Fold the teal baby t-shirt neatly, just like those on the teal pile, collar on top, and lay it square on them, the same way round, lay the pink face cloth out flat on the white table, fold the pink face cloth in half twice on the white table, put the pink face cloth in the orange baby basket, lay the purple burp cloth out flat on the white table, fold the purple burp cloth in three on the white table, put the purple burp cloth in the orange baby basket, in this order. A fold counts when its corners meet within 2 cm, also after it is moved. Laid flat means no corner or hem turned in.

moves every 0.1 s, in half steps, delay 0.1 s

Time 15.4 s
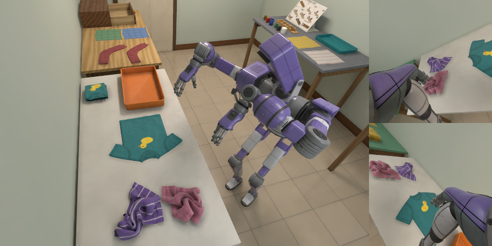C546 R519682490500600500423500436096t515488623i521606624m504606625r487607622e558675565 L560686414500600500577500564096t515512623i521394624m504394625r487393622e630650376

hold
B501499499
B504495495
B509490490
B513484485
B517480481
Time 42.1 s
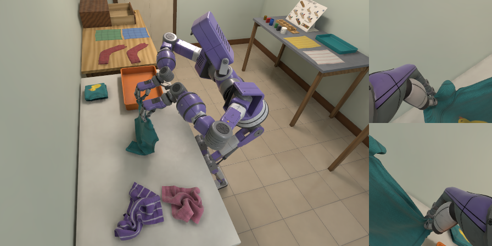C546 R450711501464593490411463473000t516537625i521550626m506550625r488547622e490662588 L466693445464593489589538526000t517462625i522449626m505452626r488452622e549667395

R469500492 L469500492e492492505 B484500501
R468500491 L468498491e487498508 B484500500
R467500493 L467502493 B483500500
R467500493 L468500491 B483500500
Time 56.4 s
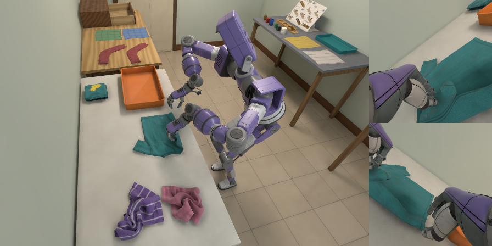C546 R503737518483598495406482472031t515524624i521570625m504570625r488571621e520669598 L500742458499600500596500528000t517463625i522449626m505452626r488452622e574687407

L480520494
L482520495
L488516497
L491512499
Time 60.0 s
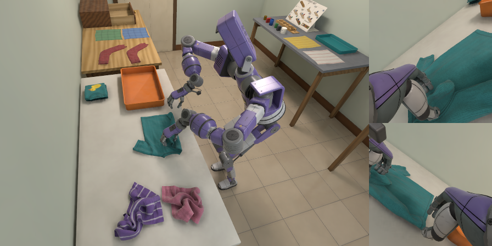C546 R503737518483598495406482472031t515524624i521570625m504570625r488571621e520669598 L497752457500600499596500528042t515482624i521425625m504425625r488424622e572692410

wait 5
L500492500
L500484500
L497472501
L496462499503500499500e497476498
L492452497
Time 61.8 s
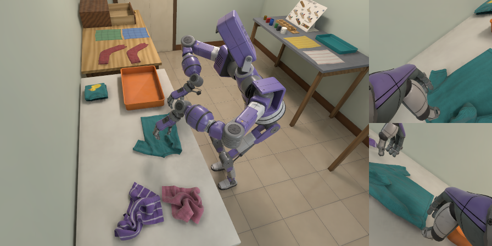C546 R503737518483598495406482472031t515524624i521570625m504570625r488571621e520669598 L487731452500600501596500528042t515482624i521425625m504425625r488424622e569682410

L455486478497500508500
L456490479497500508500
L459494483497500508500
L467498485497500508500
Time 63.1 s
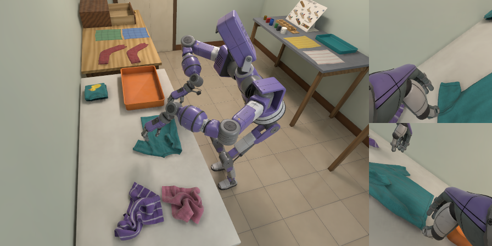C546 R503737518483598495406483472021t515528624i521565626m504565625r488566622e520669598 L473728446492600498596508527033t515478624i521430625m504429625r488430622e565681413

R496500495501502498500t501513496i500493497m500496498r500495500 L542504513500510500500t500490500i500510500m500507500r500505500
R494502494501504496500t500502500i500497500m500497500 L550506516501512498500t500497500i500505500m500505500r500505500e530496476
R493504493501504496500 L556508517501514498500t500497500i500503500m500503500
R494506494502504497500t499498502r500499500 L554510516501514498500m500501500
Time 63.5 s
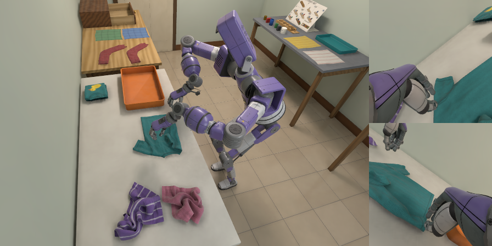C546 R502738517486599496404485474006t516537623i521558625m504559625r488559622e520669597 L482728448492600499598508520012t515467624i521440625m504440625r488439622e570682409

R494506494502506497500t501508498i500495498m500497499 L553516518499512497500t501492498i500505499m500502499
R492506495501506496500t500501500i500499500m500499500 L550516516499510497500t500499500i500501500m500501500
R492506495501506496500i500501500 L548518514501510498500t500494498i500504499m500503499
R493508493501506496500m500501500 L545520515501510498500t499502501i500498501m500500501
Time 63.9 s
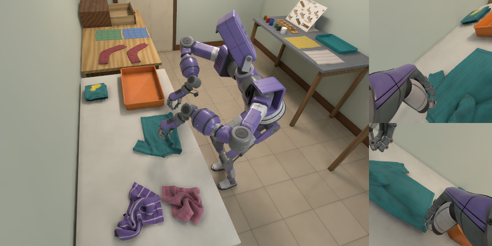C546 R500739516488599497403488478002t516539623i521556625m504557625r488558622e519669594 L493731452493600499599507512006t515463624i521443625m504441625r488441622e577683405

R494508491502508497500m500501500 L543522514500508500500e521504490
R491512492502508497500 L539528513500506500500
R491516492499508497500 L535536513500506500500i500499500
R493518493499508497500 L531540511501506498500
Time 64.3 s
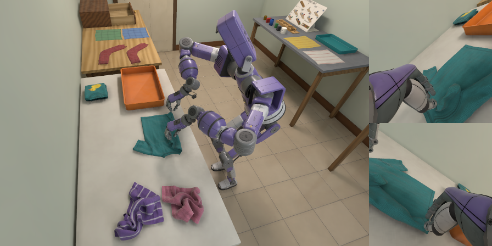C546 R499741515491600499402491483006t515536624i521557625m504557625r488558622e517670591 L502737455492600499600508506008t515465624i521442626m504441626r488441622e582684402

R494518494499508497500 L527538510501506498500
R494514494501508498500 L520532506
R498510496501506498500 L511522505
R498504499 L506512502
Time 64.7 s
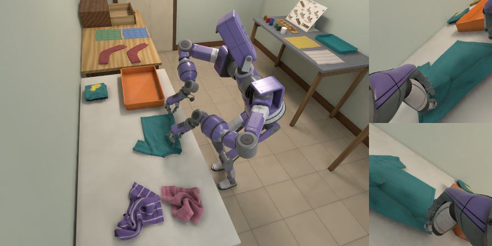C546 R498744513493600499401493489006t515536624i521558625m504558625r488558622e516672587 L507744456493600500600507503008t515465624i521441626m504441626r488441622e585688401

L502504501
hold
R500500500
hold
R500502500 L500502500
R500504500
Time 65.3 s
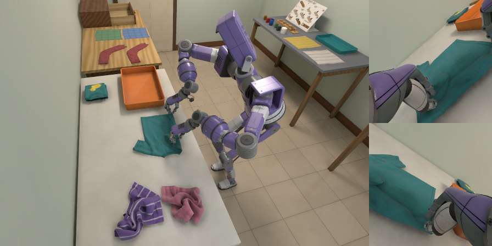C546 R498745513493600499401493489006t515536624i521558625m504558625r488558622e516672587 L507745457493600500600507503008t515465624i521441626m504441626r488441622e586689401

R498506499 L500506500
R497508501 L499508502
R497508501 L499510502
R497510501 L499510502
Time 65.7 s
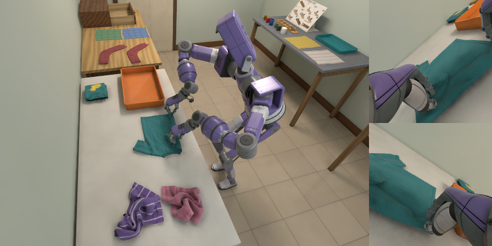C546 R497746513493600499401493489006t515536624i521558625m504558625r488558622e515672586 L507746457493600500600507503008t515465624i521441626m504441626r488441622e585690401

R498510499500498500500 L500510500
R500510500 L500510500
R499510502 L500510500500502500500
R499512502 L500510500
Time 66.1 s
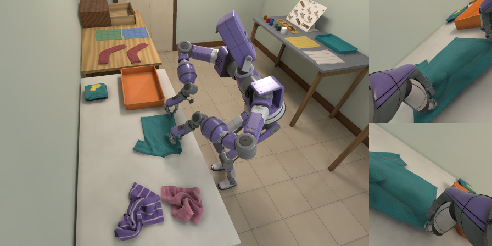C546 R497748513493600499401493488006t515536624i521558625m504558625r488558622e515673586 L507748457493600500600507503008t515465624i521441626m504441626r488441622e585691402

R499512502 L500510500
R500510500 L500512500
R498510499 L499512502
R498510499 L500510500
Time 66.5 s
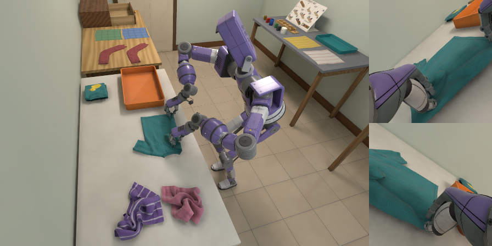C546 R497751513493600499401493488006t515536624i521558625m504558625r488558622e515675586 L507751457493600500600507502008t515465624i521441626m504441626r488441622e585692402

R500510500 L500510500
R502510501 L500510500
R500510500 L500510500e496498502
R500510500 L500508500
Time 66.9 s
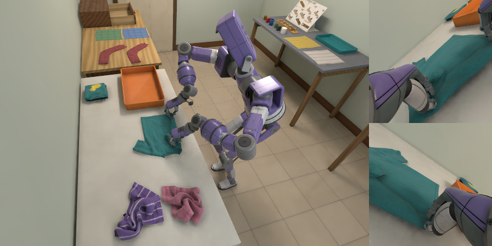C546 R497753514493600499401493488006t515536624i521558625m504558625r488558622e515676586 L507753457493600500600507502008t515465624i521441626m504441626r488441622e585693402

R500508500 L500506500
L500506500
R500500500 L500500500t501500500
Lm500500499
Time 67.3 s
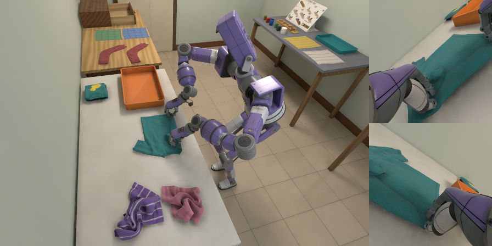C546 R497754514493600499401493488006t515536624i521558625m504557625r488558622e515677585 L507753457493600500600507502008t515465624i521442625m504442626r488441622e585693402

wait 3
Rt500500501 Lm500500501
hold
hold
Rt500499500 Lt501501500
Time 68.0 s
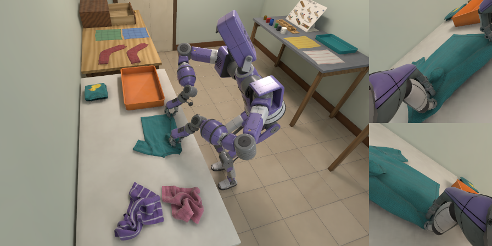C546 R497754514493600499401493488006t515537625i521558625m504557625r488558622e515676585 L507753457493600500600507502008t515465624i521442625m504442625r488441622e585692402

hold
L500502500
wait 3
R498502499t500494500i500505500m501506501r500505500 L497502501t500506501i500495500m500494499r500495500
R494502498t500486499i500510500m501513500r500509500 L494500501t500514501i500489500m500486499r500491500
R494500498t500479499i500515500m501518500r500511500 L493500500t500521500i500483500m500479499r500489500
R493500500t500474498i500520500m501521499r500513500 L493502500t501527499i500481500m500483500r500486500
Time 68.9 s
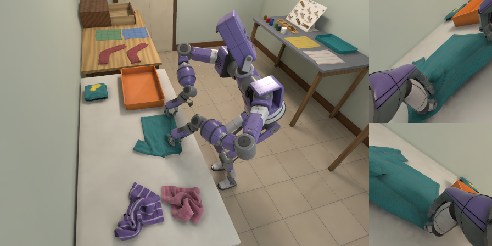C546 R496754513493600499401493488015t515531624i521562625m505562625r488563622e515677585 L507753457493600500600507502017t515469625i521437625m504436625r488436622e585692402

R494500498t500487500m501521498r500511500 L493500500t501529497i500482500m500484501r500482500
R493500500t500497500i500507500m499509499r500510500 L493500500t500520498i500483500m500485501r500485501
R494498498t500504501m499499501 L491498499t499512500i500483500m500484501r500480500
R493498500m499494501 L491500499t501504502i500487500m500488500r500484499
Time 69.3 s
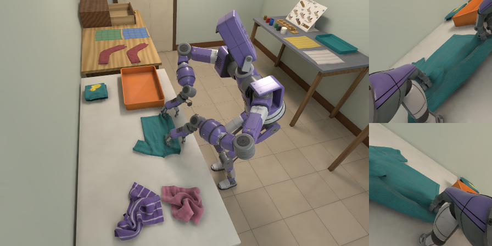C546 R495754513493600499401493488057t515511624i521580625m505586624r488577622e515676585 L505753457493600500600507502072t516501623i521414626m504414625r488417622e584693403

R494500498m500495501 L493498500t500502501r500489499
R493500500 L494500498
R494500498 L494500498t499500500
R493500500 L493500500
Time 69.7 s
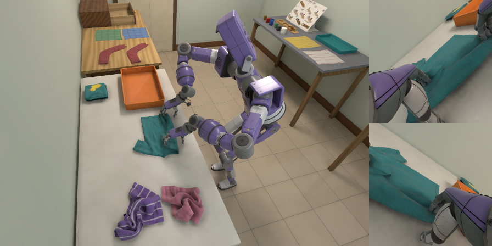C546 R494753513493600499401493488050t515514624i521580625m504580625r488580622e515676585 L504753457493600500600507502088t516505624i521402626m504402625r488401622e583693403

R494500498 L493498500
R494500498 L493498500
R494500498 L493500500
R493500500 L493500500
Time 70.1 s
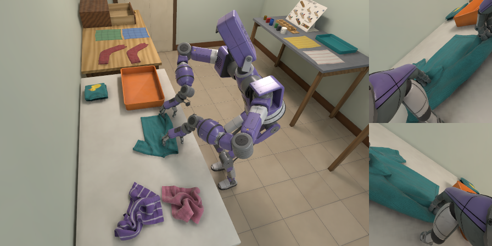C546 R492753513493600499401493488050t515514624i521580625m504579625r488580622e515676585 L502753457493600500600507502089t515505624i521401626m504402625r488401622e582693404

L493500500
L493498500
L493500500
L493500500
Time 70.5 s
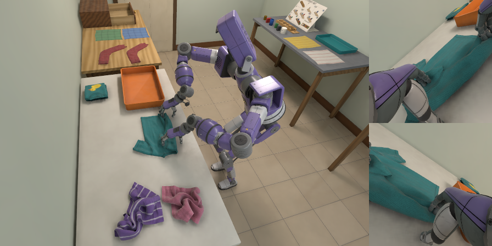C546 R491753513493600499401493488050t515514624i521580625m504579625r488580622e515676585 L501753457493600500600507502089t515505624i521401626m504402625r488401622e581693404

L493500500
L493498500
L493500500
L493500500
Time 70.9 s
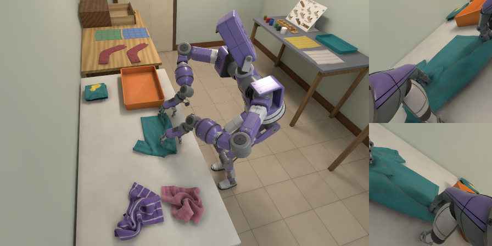C546 R491753513493600499401493488050t515514624i521580625m504579625r488580622e515676585 L499753457493600500600507502089t515505624i521401626m504402625r488401622e580693405

L493500500
L493500500
L494500498
L496500499
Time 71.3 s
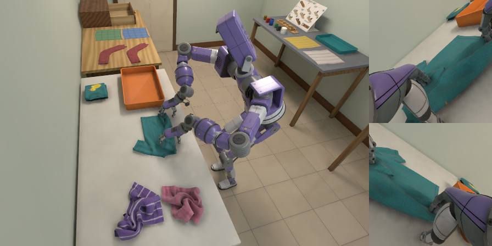C546 R491753513493600499401493488050t515514624i521580625m504579625r488580622e515676585 L498753457493600500600507502089t515505624i521401626m504402625r488401622e579693405

hold
L497500501
hold
L500500500
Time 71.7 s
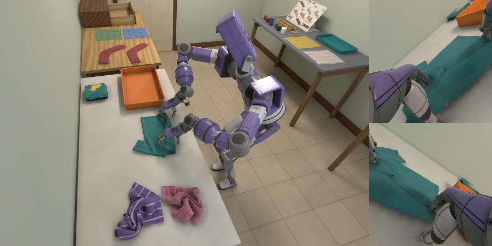C546 R491753513493600499401493488050t515514624i521580625m504579625r488580622e515676585 L497753457493600500600507502089t515505624i521401626m504402625r488401622e579693405

hold
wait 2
R500500500499500497500 L500500500499500497500
R500500500499500494500 L498500499499500494500
R498498499500500493500 L497500501498498492500
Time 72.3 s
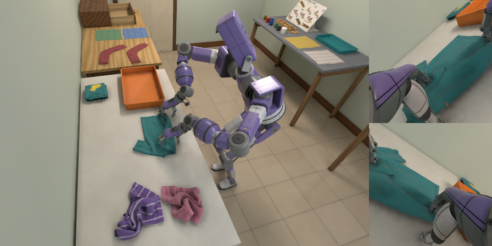C546 R491753513494600499401494488050t515514624i521580625m504580625r488580622e515676585 L497753457494600500600506502089t515505624i521401626m504402625r488401622e579693406

R498498499502500494500 L499500502499498490500
R502500501501500496500 L503500499
R506500502 L506500499
R508500503 L510500499
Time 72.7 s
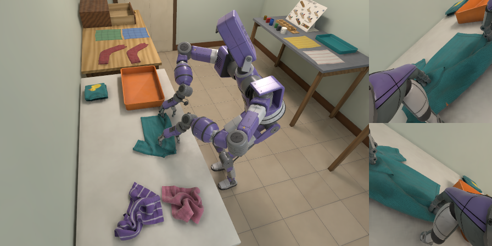C546 R492753513498600499401498489050t515514624i521580625m504580625r488580622e515675586 L497753457499600499600501503089t515505624i521401626m504402625r488401622e577692407

R508500503 L512500500
R508500503 L512500500
R508500503 L511500502
R508500503 L509500501
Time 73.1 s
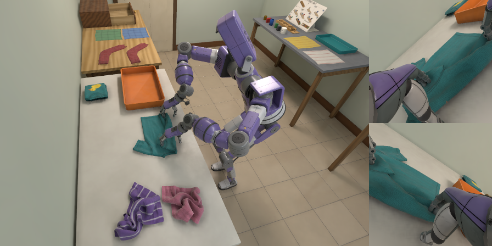C546 R493753513498600499401498488050t515514624i521580625m504580625r488580622e515675586 L500753457499600499600501503089t515505624i521401626m504402625r488401622e578692406

R508500503 L510500499
R509500501 L512500500e506492494
R509500501 L512500500
R509500501 L510500499
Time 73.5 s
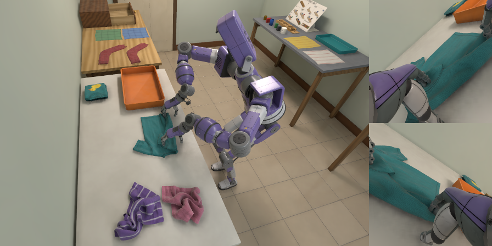C546 R495753514498600499401498489050t515514624i521580625m504580625r488580622e515675586 L502753457499600499600501503089t515505624i521401626m504402625r488401622e579691405

R508500503 L512502500
R508500503 L511500502
R508500503 L511500502
hold
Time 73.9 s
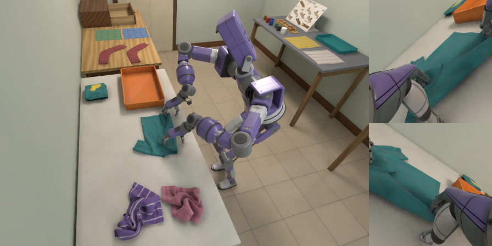C546 R497753514498600499401498489050t515514624i521580625m504580625r488580622e515675587 L504753457499600499600501503089t515505624i521401626m504402625r488401622e580691404

hold
hold
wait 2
R502500501 L504500501
L509500501501500498500
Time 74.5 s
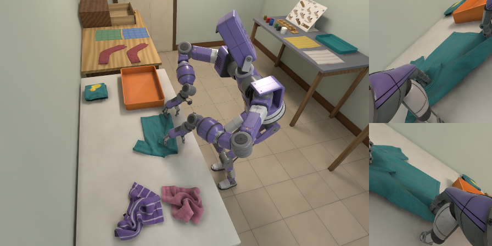C546 R497753514498600499401498489050t515514624i521580625m504580625r488580622e515675587 L504753457499600499600501503089t515505624i521401626m504402625r488401622e581691404

R503502502 L512500500
R504502501 L511500502
R504500501 L511500502
R504500501 L512500503
